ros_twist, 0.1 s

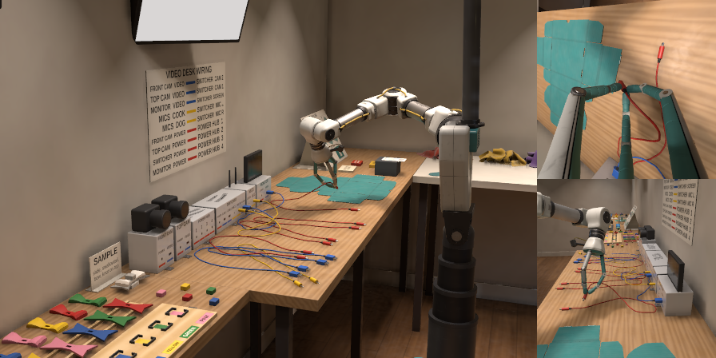R 535 -374 94, -16 -49 -86, 28 81 -51, 7, tips 0 -17 201, 6 3 200, -6 3 199. Base. Camera -155 2176 717, 35 -91 -22, -93 -36 0

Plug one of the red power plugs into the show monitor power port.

twist: {linear: {x: 0.175, y: 0.066, z: 0.000}, angular: {x: -0.24, y: 0.02, z: 1.69}}
gripper: {position: 0.000}
thumb: {thumb_x: 0.000, thumb_y: 0.000, thumb_z: 0.000}
index: {index_x: 0.000, index_y: 0.000, index_z: 0.000}
middle: {middle_x: 0.000, middle_y: 0.000, middle_z: 0.000}
cmd_vel: {linear: {x: 0.000, y: 0.000}, angular: {z: 0.00}}
